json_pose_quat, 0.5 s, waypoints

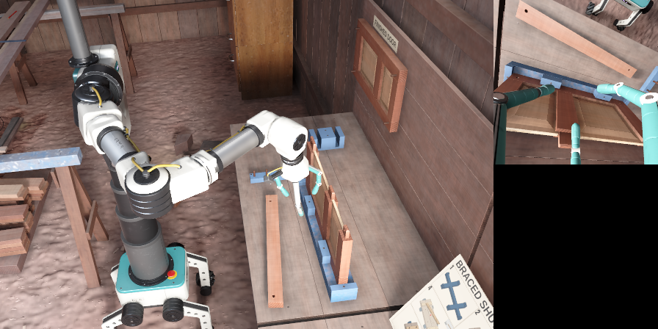R 584 -337 1027, 16 22 -96, 14 96 24, 81, tips 0 -47 200, 41 24 199, -41 24 199. Base. Camera 379 -1345 1972, 4 79 -62, 99 -9 -5
{"arm": {"position": [0.584, -0.337, 1.027], "rotation": [0.072, 0.080, 0.987, 0.118], "gripper": 0.081, "thumb": [0.000, -0.047, 0.200], "index": [0.041, 0.024, 0.199], "middle": [-0.041, 0.024, 0.199]}, "base": [0.000, 0.000, 0.000]}

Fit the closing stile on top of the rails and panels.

{"arm": {"position": [0.548, -0.306, 0.971], "rotation": [0.083, -0.231, 0.969, 0.034], "gripper": 0.082, "index": [0.041, 0.023, 0.199]}}
